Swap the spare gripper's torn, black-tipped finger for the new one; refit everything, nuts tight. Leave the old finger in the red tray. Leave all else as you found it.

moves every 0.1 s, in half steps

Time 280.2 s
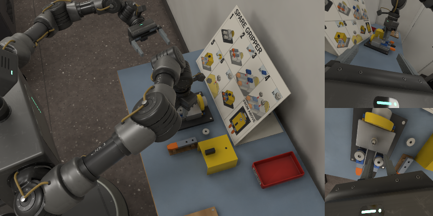C557 R506782432500600500566500425031e489697374 L483767496551512415415495448110e383755535

R498500500500632500500e500500500
R500500498500634500500e500500498
R500500498500632500500e500500500
R500500500500634500500e498496500
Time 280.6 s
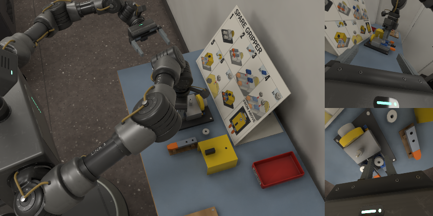C557 R506782432500600500484500401031e489697374 L483767496551512415415495448110e383755535

R500500500500632500500e500500500
R500500500500630500500e500500500
R500500500502632500500e500500498
R500500500500632500500e500502498
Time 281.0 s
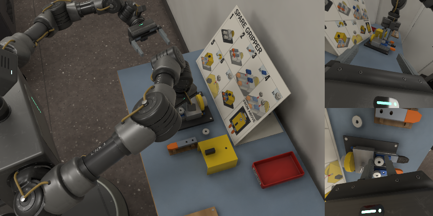C557 R506782432500600500414500449031e489697374 L483767496551512415415495448110e383755535

R500498500500632500500e500502500
R500498500500632502500e500500500
R500500498500632500500e500500498
R500500498500634500500e500500498
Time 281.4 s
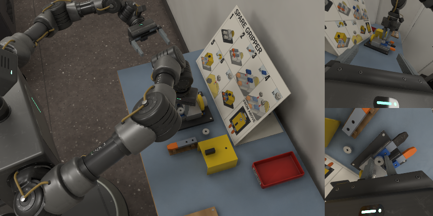C557 R506782432500600500406500533031e489697374 L483767496551512415415495448110e383755535

R498500500500632500500
R498500500502608500468e507512497
R500500500502562500500
hold
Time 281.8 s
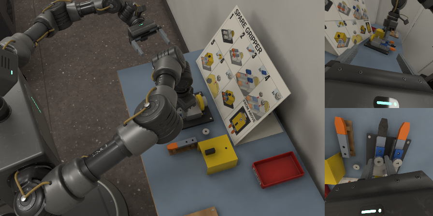C557 R506782432500600501441500580025e490699374 L483767496551512415415495448110e383755535

hold
hold
hold
R500500500500474500500
R500500500500426500500
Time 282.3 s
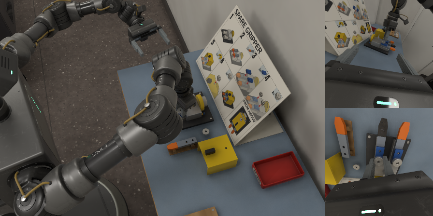C557 R506782432500600501437500578023e490698374 L483767496551512415415495448110e383755535

R500500500500388500500
R500500500498372500500e482468506
R500500498500368500500
R500500498500366500500
